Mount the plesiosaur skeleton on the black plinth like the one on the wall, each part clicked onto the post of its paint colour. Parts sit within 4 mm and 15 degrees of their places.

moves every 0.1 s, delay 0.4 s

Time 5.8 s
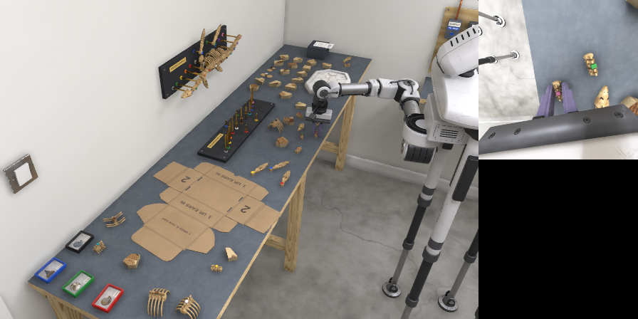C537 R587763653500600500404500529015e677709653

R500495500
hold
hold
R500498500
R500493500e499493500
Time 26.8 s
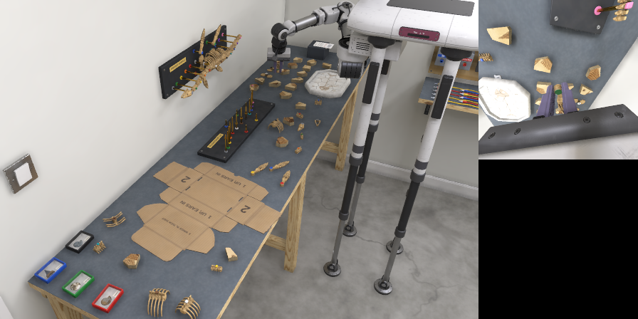C537 R546726743502597525400500507015e625660767

R452505451500492500500
R453507451500493500500
R454513452500493501500
R457520455500493501500
R467530466499495501500
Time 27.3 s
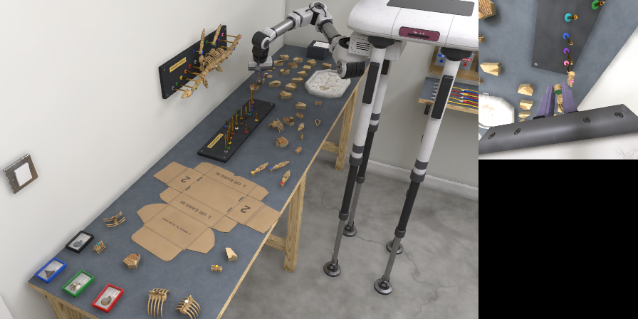C537 R521727718499597525400500494015e590660760

R478537478499497501500
R490536491500498501500
R497527497
R500514500
hold
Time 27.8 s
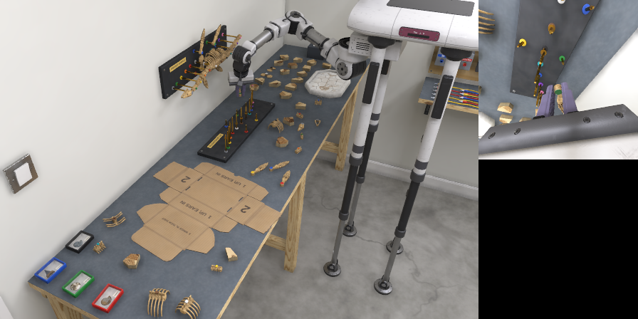C537 R498735695496597524401501483015e562666745

hold
hold
R500502500
R500505499
R500507499
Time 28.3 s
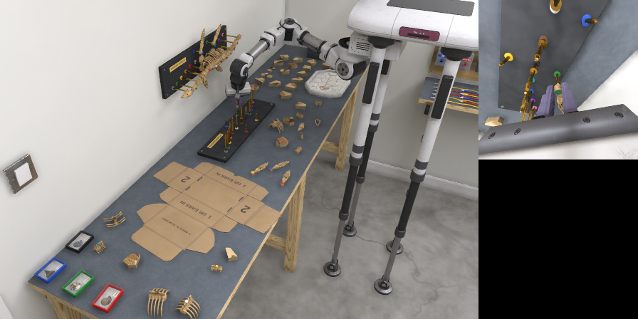C537 R495747693495597524402500481015e558672743

R500507499
R500505500
hold
hold
hold
R501505500
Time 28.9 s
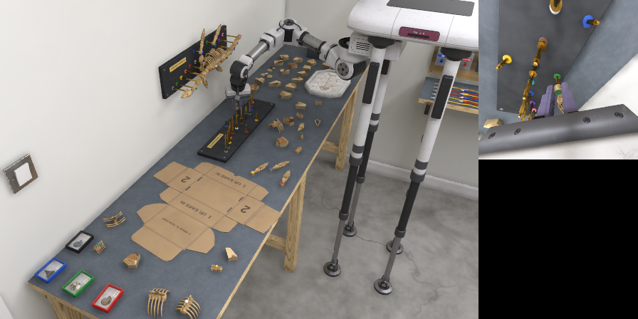C537 R495749692495597524402500481015e558673743

R501510500
R501514499
R500519499e497512500
R501520499e498515502
R501518499e499512502
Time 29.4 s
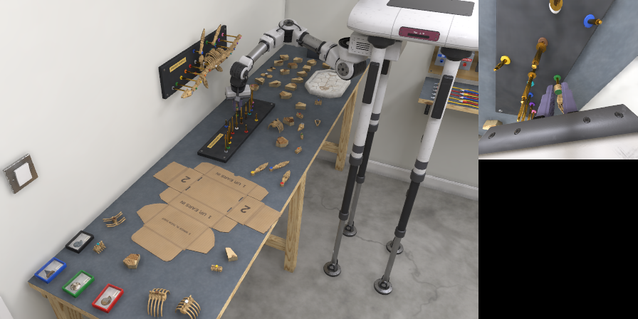C537 R495750692495597524402500481015e558673743

R501510500
R501503500
R501499500
R501497499
R501496499
